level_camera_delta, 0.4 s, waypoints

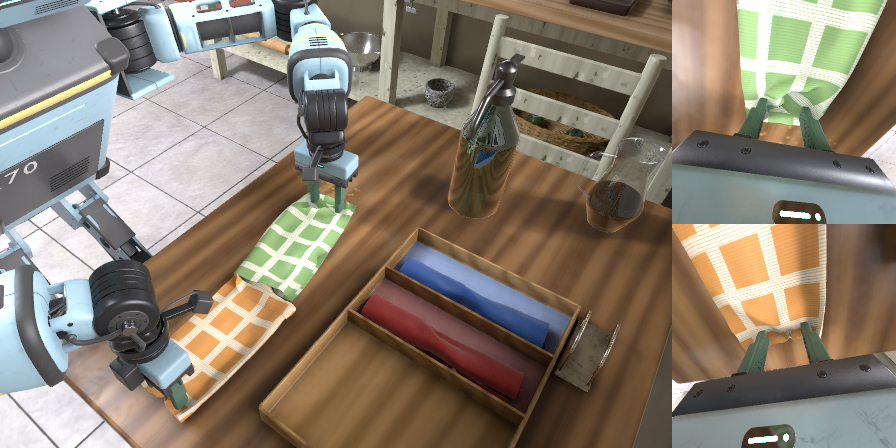R -246 668 336, -1 100 -1, 81 0 -59, 46. L -21 667 730, 0 100 1, -86 -1 51, 46. Base. Camera 1446, 0 71 71, 100 0 0

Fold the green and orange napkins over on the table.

R500505500 L500505500500500500500 B500500500
